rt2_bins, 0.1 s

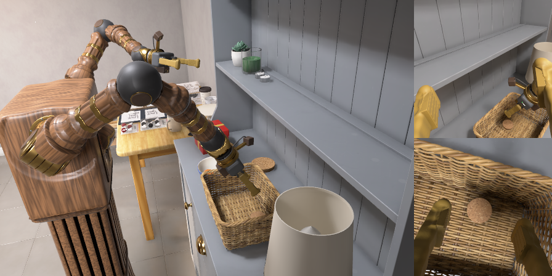R 571 -235 153, 52 1 -85, 1 -100 0, 67. L 458 46 481, 69 -72 -7, -70 -69 21, 100. Camera 294 -1022 736, 17 88 -45, 97 -23 -8

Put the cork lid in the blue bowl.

0 128 127 127 128 128 128 84 128 128 128 128 128 128 0
